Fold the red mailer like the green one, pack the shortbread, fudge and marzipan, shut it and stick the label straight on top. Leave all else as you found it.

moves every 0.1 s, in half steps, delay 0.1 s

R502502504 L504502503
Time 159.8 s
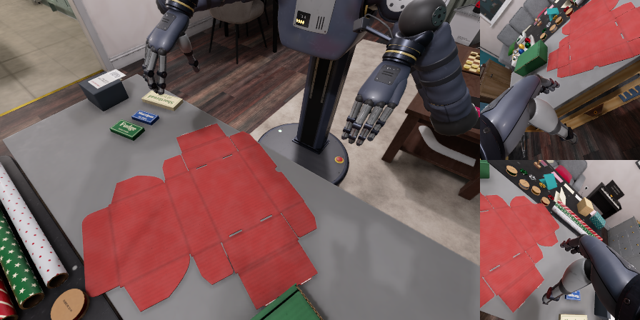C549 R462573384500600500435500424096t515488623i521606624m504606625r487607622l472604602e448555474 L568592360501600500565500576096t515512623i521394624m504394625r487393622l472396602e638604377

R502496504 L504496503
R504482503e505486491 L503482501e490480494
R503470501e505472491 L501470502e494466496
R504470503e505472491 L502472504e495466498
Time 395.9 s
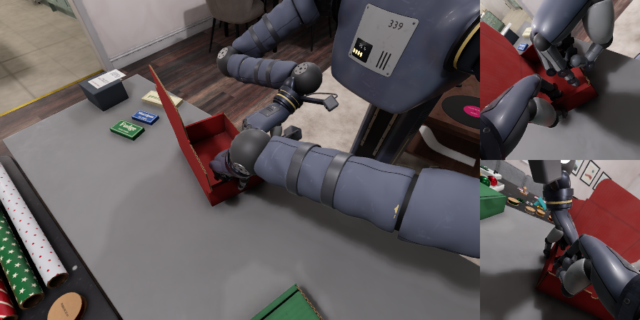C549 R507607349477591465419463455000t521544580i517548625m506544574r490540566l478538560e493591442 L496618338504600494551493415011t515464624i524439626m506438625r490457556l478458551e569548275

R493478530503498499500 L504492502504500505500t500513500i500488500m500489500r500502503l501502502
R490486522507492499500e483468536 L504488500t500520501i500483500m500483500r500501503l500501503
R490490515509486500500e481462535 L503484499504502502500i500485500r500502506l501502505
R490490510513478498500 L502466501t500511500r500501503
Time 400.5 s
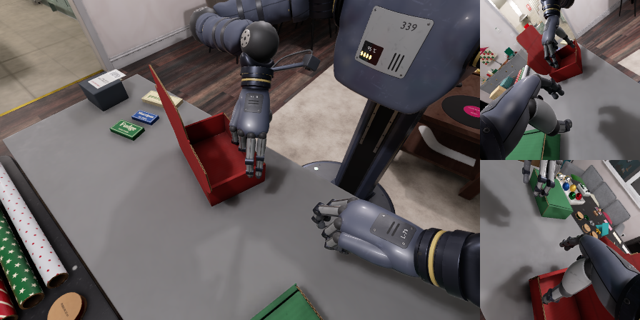C549 R512596338500600497486497401096t515488623i524606624m507606625r490540566l478539560e477563431 L546594291485597520574524438052t515487624i524420626m506419625r490460566l479461560e654549271

B491500574
R504500501 B491500577
L503500503 B491500579
B491500579
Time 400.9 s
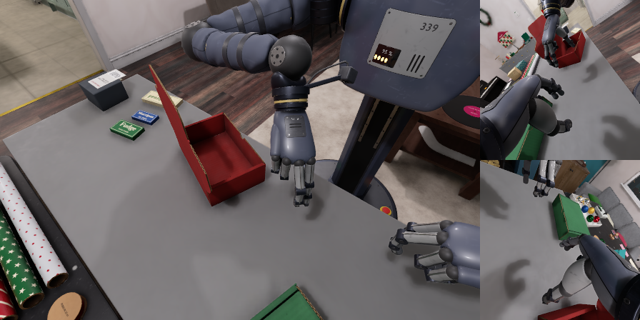C549 R532596321500600497509497400096t515488623i524606624m507606625r490540566l478539560e476563403 L576594283481597516587524457052t515487624i524420626m506419625r490460566l479461560e687549288

B491500579
R502502503 B492500577
B492500573
B490500572
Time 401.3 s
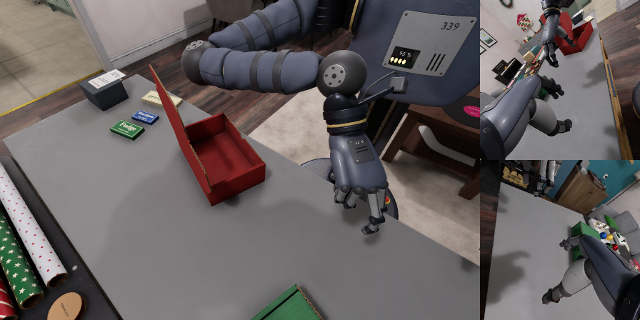C549 R555596308501600497531497405096t515488623i524606624m507606625r490540566l478539560e482563376 L607594281477597511594525477052t515487624i524420626m506419625r490460566l479461560e713549311

B491500565
L502498506500500500500 B494500556
B495500547
L496502499 B496500537
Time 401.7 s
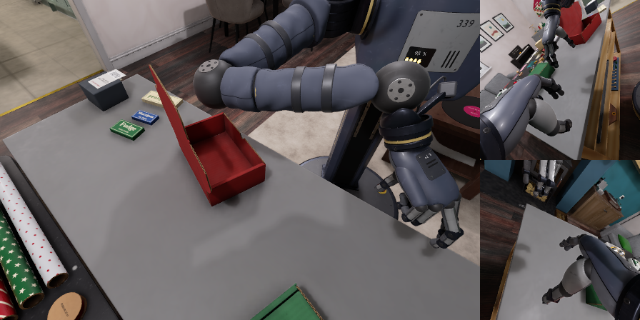C549 R577596303501600497548497413096t515488623i524606624m507606625r490540566l478539560e491563357 L632594286476597507597525496052t515487624i524420626m506419625r490460566l479461560e730549334

R498502502 L497502503 B498500526
R499500504 B499500516
R497500505 L496502503500502500500 B498500506
B490500500
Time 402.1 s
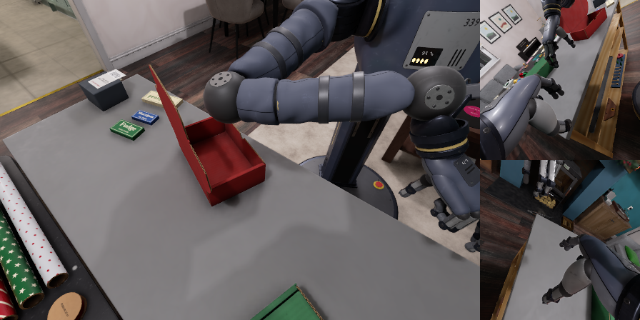C549 R585596301502600497555497416096t515488623i524606624m507606625r490540566l478539560e495563351 L641594288475597505597525503052t515487624i524420626m506419625r490460566l479461560e734549341

B476500499
R501498508 B461500501
B452500503
B450500503
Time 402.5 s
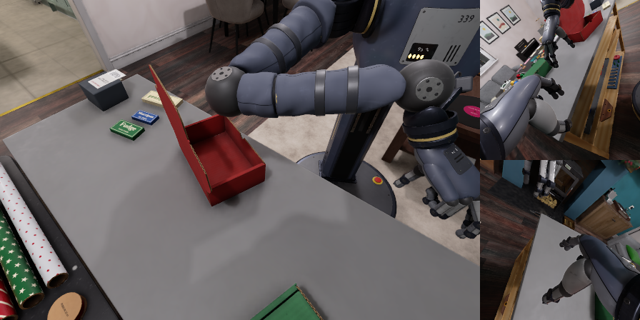C549 R585596313502600498554497416096t515488623i524606624m507606625r490540566l478539560e497563367 L642595300476597506597524501052t515487624i524420626m506419625r490460566l479461560e736549355

B456500502
B468500502
B484500501
B496500497
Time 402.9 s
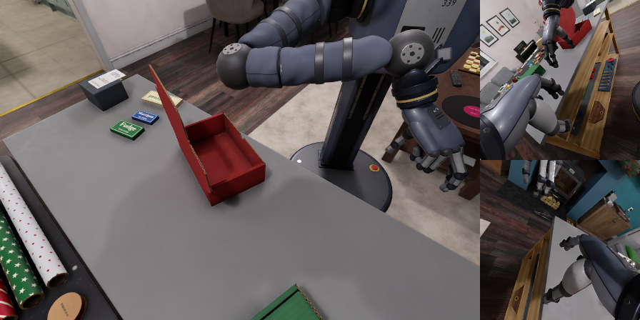C549 R589596331502600497554496416096t515488623i524606624m507606625r490540566l478539560e499563381 L646594318475597505597525502052t515487624i524420626m506419625r490460566l479461560e739549370

B501500487
L500502500 B501500475
B500500464
R497500507 L497498505 B500500455
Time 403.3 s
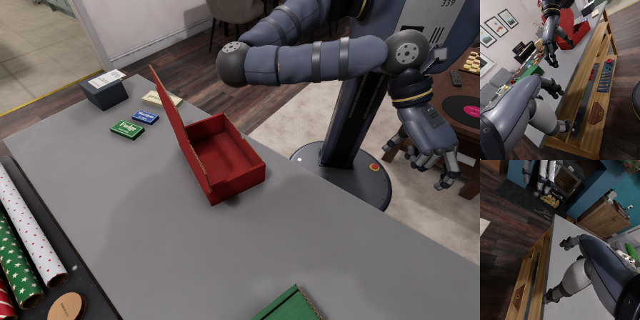C549 R584596332502600497551497414096t515488623i524606624m507606625r490540566l478539560e496563388 L640595316475597506597525498052t515487624i524420626m506419625r490460566l479461560e734549363

B500500448
B500500441
L499502503 B500500435
B500500429
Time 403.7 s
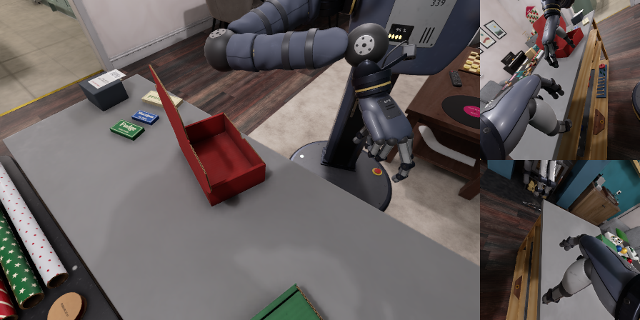C549 R566596339501600497536497407096t515488623i524606624m507606625r490540566l478539560e488563410 L619594314477597510595525481052t515487624i524420626m506419625r490460566l479461560e718549343

R500500504 B500500425
B499500419
L500500504 B499500419
B500500422
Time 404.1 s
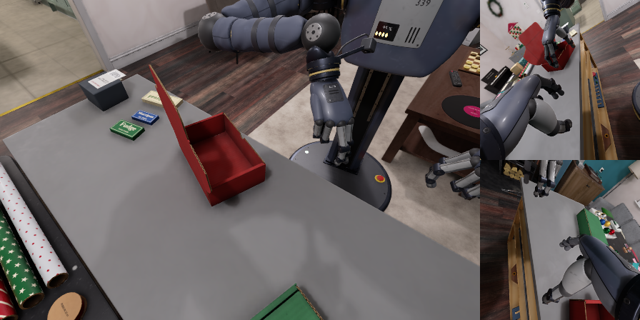C549 R543596354500600497513497401096t515488623i524606624m507606625r490540566l478539560e484563442 L589595318480597515588525460052t515487624i524420626m506419625r490460566l479461560e692549323

B501500424
B501500427
B501500432
R503502503 B501500438
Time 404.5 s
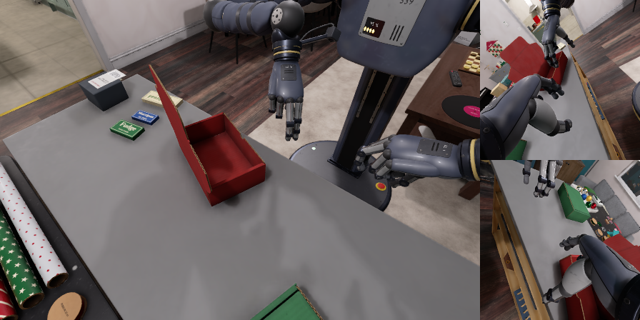C549 R525596374500600497490497401096t515488623i524606624m507606625r490540566l478539560e487563472 L561595328484597520577524441052t515487624i524420626m506419625r490460566l479461560e663549309

B500500445
B500500453
L504500501 B500500463
R503500499 B499500474
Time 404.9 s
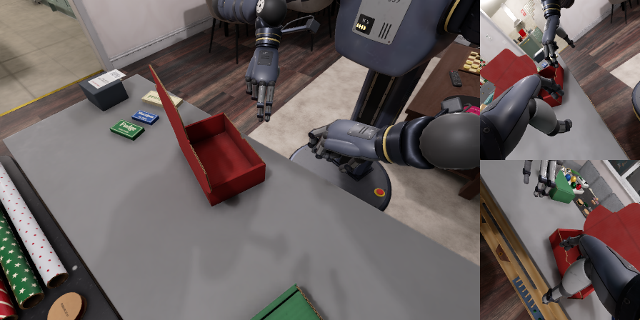C549 R515596390499600497474497404096t515488623i524606624m507606625r490540566l478539560e493563491 L543594339488597522566524429052t515487624i524420626m506419625r490460566l479461560e642549303

L504502500 B499500485
R507500497 L507500500 B500500495
B507500499
B522500500
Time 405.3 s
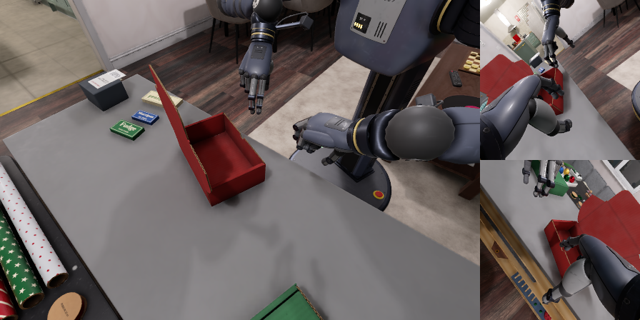C549 R513596393499600497470496405096t515488623i524606624m507606625r490540566l478539560e493563494 L539594342488597522563524426052t515487624i524420626m506419625r490460566l479461560e638549302

R497504501 B538500499
B549500498
B552500498
L502502501 B548500498
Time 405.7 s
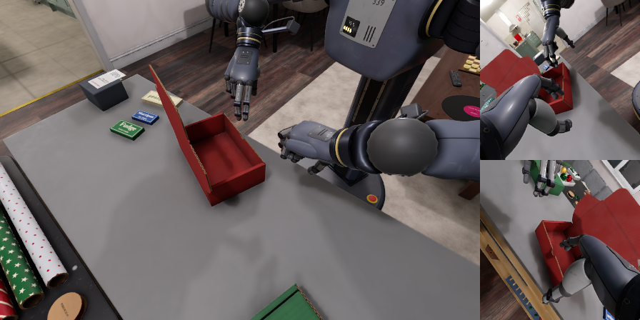C549 R498596384499600497470497405096t515488623i524606624m507606625r490540566l478539560e477563484 L524594332488597522563525427052t515487624i524420626m506419625r490460566l479461560e622549293

B538500498
B523500499
hold
hold
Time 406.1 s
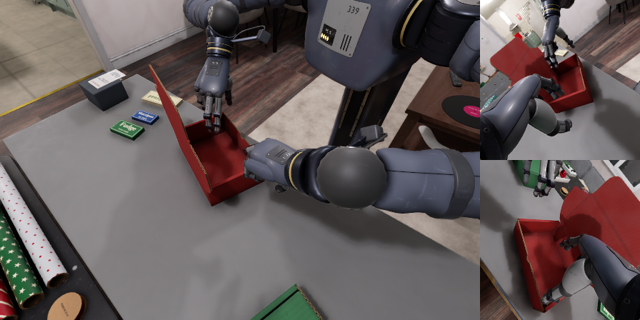C549 R485597377499600497470497405096t515488623i524606624m507606625r490540566l478539560e467563479 L511595325489597523563524426052t515487624i524420626m506419625r490460566l479461560e611549287

hold
hold
hold
hold
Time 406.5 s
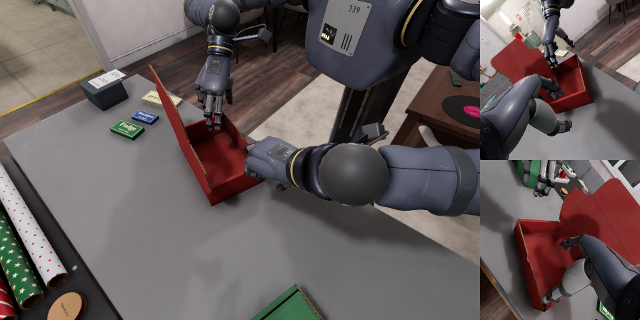C549 R486596378499600497470497405096t515488623i524606624m507606625r490540566l478539560e468563479 L512594326488597522563525426052t515487624i524420626m506419625r490460566l479461560e612549287

hold
hold
hold
hold
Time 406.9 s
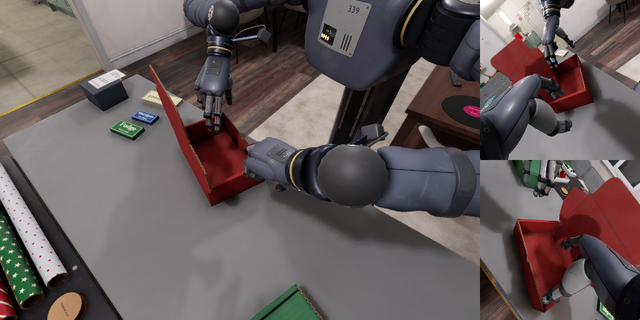C549 R486596378499600497470497405096t515488623i524606624m507606625r490540566l478539560e468563479 L512594326488597522563525426052t515487624i524420626m506419625r490460566l479461560e612549287

hold
hold
hold
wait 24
R499514490502496501500t500506501i500496501m500496500 L496506459502504501500
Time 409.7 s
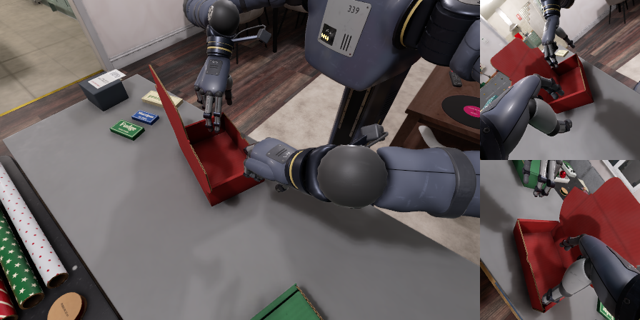C549 R486596378499600497470497405096t515488623i524606624m507606625r490540566l478539560e467563479 L512594326488597522563525426052t515487624i524420626m506419625r490460566l479461560e612549287

R495526476503492499500t500510501i500490501m500488500 L489508420506506501500
R493530468504492498500t500509501i500491501m500488500 L472508417509508501500
R494528471505492499500t500507500i500493500m500494500 L452504431509510501500
R497518485t500506501i500497501m500498501 L438498448509512501500e385512507
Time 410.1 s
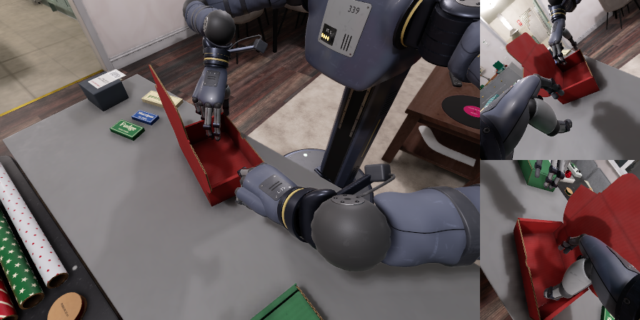C549 R484602372500600500476500403082t515498624i523595625m507595625r490540566l478539560e467565473 L506595309489595529558530424052t515487624i524420626m506419625r490460566l479461560e603553287

Rt500502500i500498500m500499500 L431494460508512498500
L431494464508512498500
L436496470508510498500
L450498494507506500500
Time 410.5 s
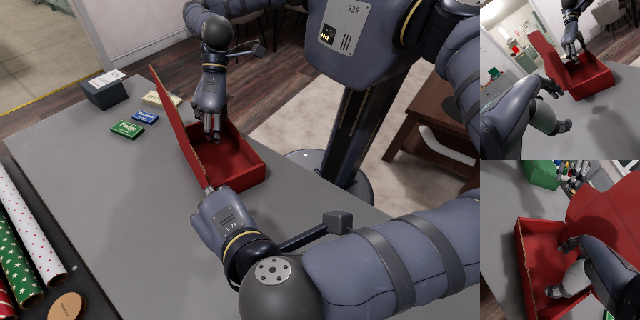C549 R484602371500600500476500403078t515501624i523593625m507594625r490540566l478539560e467566473 L490594300494593537552535422052t515487624i524420626m506419625r490460566l479461560e579554291

L463498524504504500500
L472500544503502499500
L478502550503500499500
L486502536
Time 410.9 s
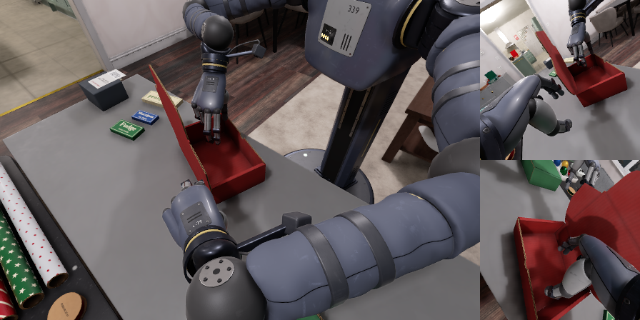C549 R484602371500600500476500403078t515501624i523593625m507594625r490540566l478539560e467566473 L482594308495591540550537422052t515487624i524420626m506419625r490460566l479461560e571556294

R502502501 L496500514500500500500
hold
L505500503
hold
hold
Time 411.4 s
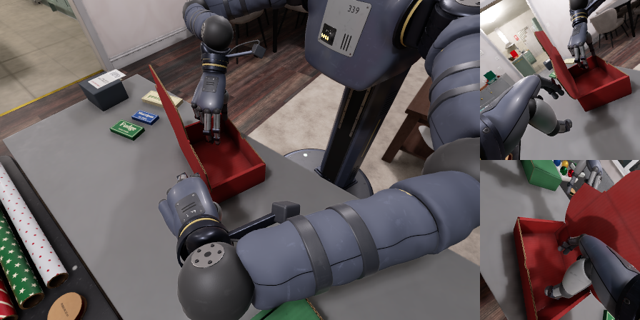C549 R484602371500600500476500403078t515501624i523593625m507594625r490540566l478539560e467566473 L481594309495591541550537422052t515487624i524420626m506419625r490460566l479461560e570556295

hold
R501500503
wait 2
R502502501
hold
R502512501
